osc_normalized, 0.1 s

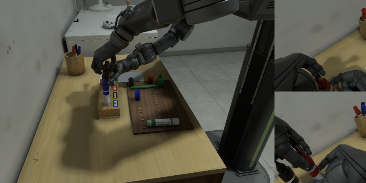R 565 11 828, 47 82 -33, 87 -50 -1, 10, tips 12 23 104, 13 54 106, 6 37 62, -8 34 56, -18 33 50. L 569 16 871, 2 -16 -99, -100 -9 0, 26, tips 12 -20 104, 20 -59 105, 5 -59 105, -8 -34 55, -17 -33 50. Base. Camera 555 682 1195, -13 -83 -54, -99 16 -1

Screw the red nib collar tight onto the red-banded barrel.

[0.000, 0.000, 0.000, 0.000, 0.000, 0.000, 1.00, 0.006, 0.007, -0.003, 0.004, -0.026, -0.002, 0.000, 0.000, 0.000, 0.000, 0.000, 0.000, 0.000, 0.000, 0.000, 0.000, 0.000, 0.000, 0.000, 0.000, 0.000, 0.36, 0.000, 0.000, 0.000, 0.000, 0.000, 0.000, 0.000, 0.000, 0.000, 0.000, 0.000, 0.000, 0.000, 0.000, 0.000, 0.000, 0.000, 0.000]
